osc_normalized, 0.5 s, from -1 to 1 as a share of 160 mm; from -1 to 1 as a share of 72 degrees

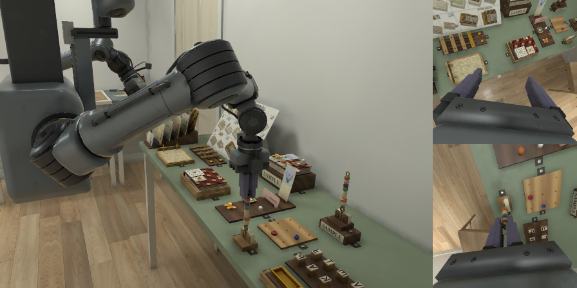R 474 -226 155, 0 0 -100, 100 -6 0, 13. L 369 386 279, 48 -33 -81, -50 -86 5, 94. Base. Camera 35 -955 572, 40 86 -31, 91 -42 2

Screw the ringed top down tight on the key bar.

[0.000, 0.000, 0.000, 0.001, -0.001, -0.777, 0.83, 0.000, 0.000, 0.000, 0.000, 0.000, 0.000, -1.00, 0.000, 0.000, 0.000]
